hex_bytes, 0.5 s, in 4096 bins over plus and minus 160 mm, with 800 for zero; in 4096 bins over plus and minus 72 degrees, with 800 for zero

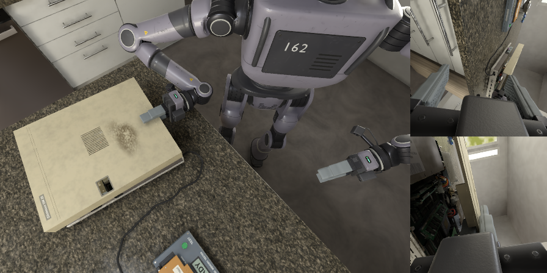R -168 560 317, -84 -7 -54, 6 -100 3, 8. L 358 588 154, -86 47 -22, -45 -88 -12, 94. Camera 1598, 2 91 42, 100 -3 0

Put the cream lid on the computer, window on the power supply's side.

8087F78027E67FF7E9FF6800800800800800800000
